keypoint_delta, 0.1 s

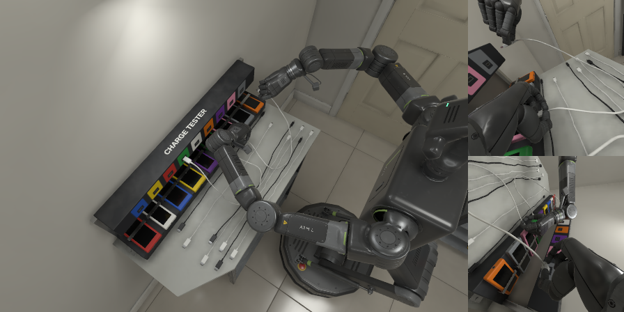R 101 850 750, -59 71 39, -56 0 -83, 4, tips 18 34 106, 18 61 108, 7 45 63, -10 43 56, -22 42 51. L 41 997 611, 23 97 10, -45 19 -87, 0, tips 17 -39 106, 19 -53 109, 6 -45 63, -10 -43 56, -22 -42 51. Base. Camera 1049, -1 88 48, 100 1 0

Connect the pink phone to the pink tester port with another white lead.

R499500500498500496503500504t501505498i501495498m500500500r500500500l500500500 L497499501496500502496500502t504476483i505522481m500500500r500500499l500500500 B500500500
